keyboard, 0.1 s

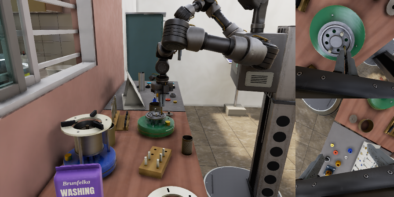R 163 190 1389, 0 100 0, -80 0 -60, 110. L 76 391 1082, 0 100 0, 90 0 44, 5. Base. Camera 542, 0 31 95, 100 0 0

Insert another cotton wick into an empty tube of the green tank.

L> f8 x5
